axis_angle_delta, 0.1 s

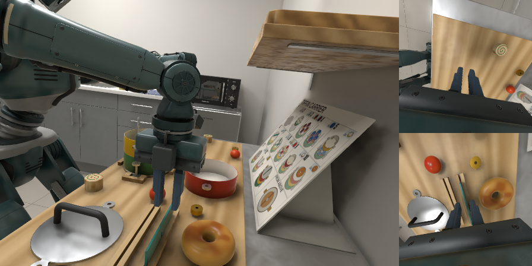R 555 -262 904, 0 0 -100, 100 -3 0, 21. L 434 302 963, 1 0 -100, 100 0 1, 14. Base. Camera 650 -600 1127, -14 96 -26, 98 18 11

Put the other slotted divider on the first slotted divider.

right position: 0.1 0.0 -0.5; rotation: -0.61 -0.77 0.17 0.3
left position: 0.0 0.0 0.0
base: 0.0 0.0 0.0
